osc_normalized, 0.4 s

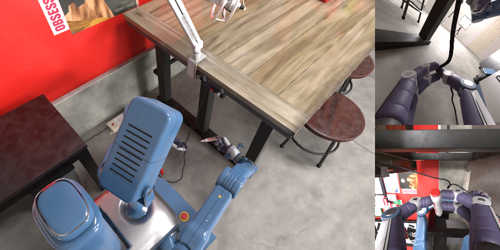R 625 66 365, 7 100 4, 6 4 -100, 11, tips 0 -16 130, 12 12 132, -12 13 131. L 541 227 147, 34 -91 -23, -73 -41 54, 0, tips 0 7 146, 12 -5 147, -12 -1 145. Camera -26 -311 1491, 43 40 -81, 71 -70 3

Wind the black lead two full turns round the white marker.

[-0.121, -0.031, -0.148, -0.001, 0.189, -0.058, 1.00, 0.000, 0.000, 0.000, 0.000, 0.000, 0.000, 0.000, 0.000, 0.000, 0.133, 0.147, -0.246, 0.092, 0.074, 0.194, 1.00, 0.000, 0.000, 0.000, 0.000, 0.000, 0.000, 0.000, -0.006, 0.007]
